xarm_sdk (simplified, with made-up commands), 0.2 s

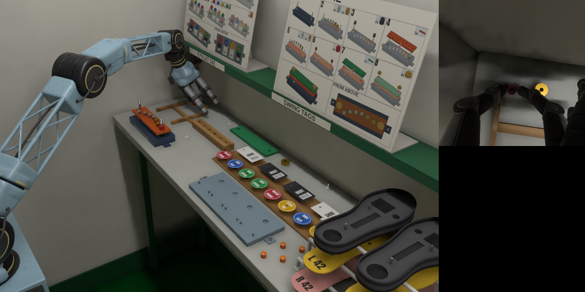R 946 404 25, 35 2 -94, 4 -100 -1, 21, tips 0 -23 176, 30 124 157, 0 21 178, -30 124 157. Base. Camera 68 -1015 783, 50 70 -51, 81 -58 -1
arm.set_servo_cartesian([946.5, 403.8, 24.7, -179.6, -20.3, 2.0])
arm.set_gripper_position(119)
arm.move_thumb(0.0, -23.4, 175.9)
arm.move_index(30.3, 124.4, 156.7)
arm.move_middle(0.0, 21.2, 177.7)
arm.move_ring(-30.3, 124.4, 157.1)
base.move(0.0, 0.0, 0.0)

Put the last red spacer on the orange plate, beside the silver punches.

arm.set_servo_cartesian([946.7, 403.3, 23.4, -179.8, -20.3, 2.1])
arm.set_gripper_position(76)
arm.move_thumb(0.0, -18.5, 175.9)
arm.move_middle(0.0, 17.3, 177.7)
arm.move_ring(-30.3, 124.7, 156.8)
